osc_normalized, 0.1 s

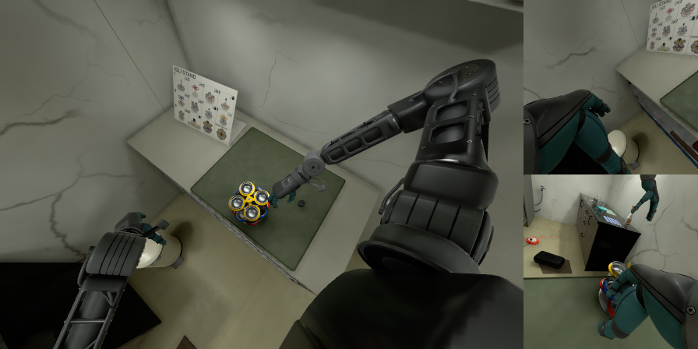R 281 -274 982, -13 11 -98, 56 83 2, 45, tips 15 17 124, 24 77 126, 6 77 125, -10 40 66. L 527 102 1107, 0 0 -100, -100 0 0, 96, tips 15 12 123, 21 -106 124, 4 -106 125, -13 -107 122. Base. Camera 201 -48 1673, 29 -35 -89, -76 -65 0

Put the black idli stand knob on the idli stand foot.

[-0.058, -0.086, -0.055, -0.034, -0.034, 0.022, 0.23, 0.000, 0.038, -0.007, 0.000, -0.018, -0.002, 0.000, -0.019, -0.008, 0.000, 0.000, 0.000, 0.000, 0.000, 0.000, 0.000, 0.000, 0.000, -1.00, 0.000, 0.000, 0.000, 0.000, 0.000, 0.000, 0.000, 0.000, 0.000, 0.000, 0.000, 0.000, 0.000, 0.000, 0.000]
